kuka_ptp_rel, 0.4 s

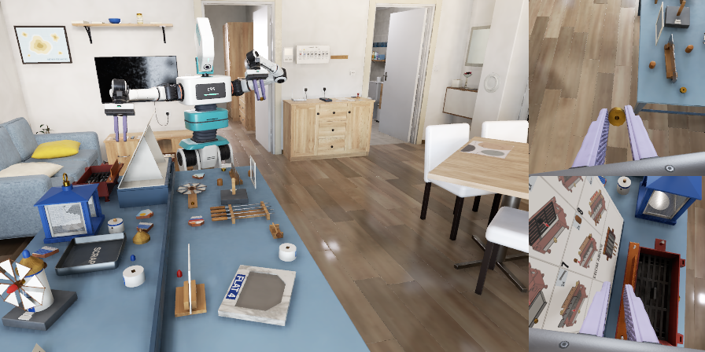R joints 99 80 -84 75 -100 81 12, 510 -633 254, 39 -17 -91, -32 -95 4, 22. L joints 110 45 -72 112 -88 101 60, 470 174 380, 45 -6 -89, -14 -99 0, 26. Torso joints 394. Base. Camera 2221 -906 640, -80 50 -34, 53 85 -1

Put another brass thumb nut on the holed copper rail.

R: PTP_REL {A1 5.65, A2 -0.32, A3 5.40, A4 12.82, A5 -3.89, A6 8.93, A7 7.73}
R: GRIP(24.9)
L: GRIP(0.0)
